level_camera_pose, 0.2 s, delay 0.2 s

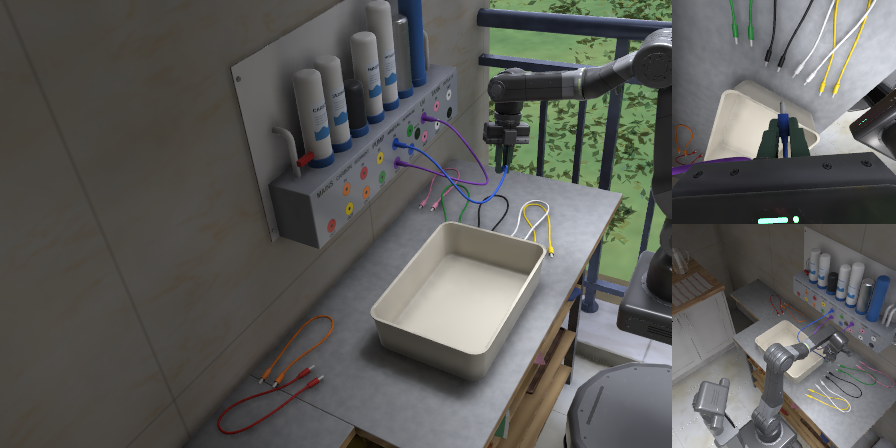R 326 936 1486, -13 96 -23, 99 13 1, 12. Base. Camera 1992, -8 58 81, 99 13 0
R581734622487596477599513501012 B500500500

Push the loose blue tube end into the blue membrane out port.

R570711618482596521587505549000
